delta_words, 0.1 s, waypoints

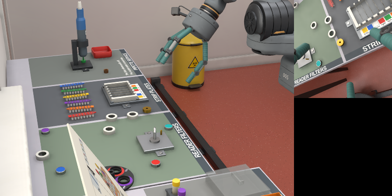R 66 522 1293, -58 75 -31, -48 -1 88, 128. Camera 643, 0 43 90, 100 0 0

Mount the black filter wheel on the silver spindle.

R down 11 tipaway 0
